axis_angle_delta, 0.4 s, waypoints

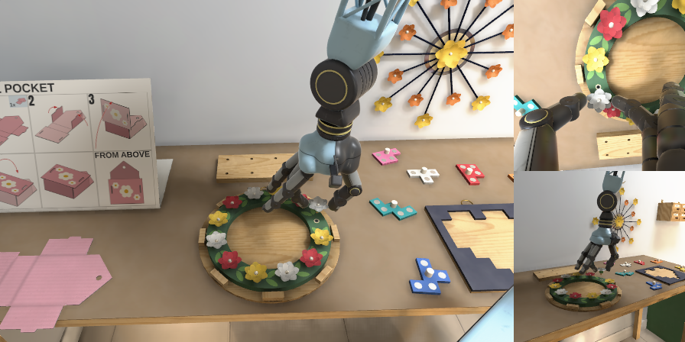R 515 31 80, 3 2 -100, 65 76 3, 39, tips 0 -32 176, 30 106 172, 0 30 178, -30 103 173. Camera 162 425 593, 64 -43 -64, -56 -83 -1

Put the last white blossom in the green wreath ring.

position: -0.3 0.2 -1.2; rotation: 0.32 0.94 -0.13 0.5; gripper: 2.5; thumb: 0.0 0.5 -0.1; index: 0.0 0.3 -0.2; middle: 0.0 -0.7 -0.2; ring: 0.0 -0.2 0.1
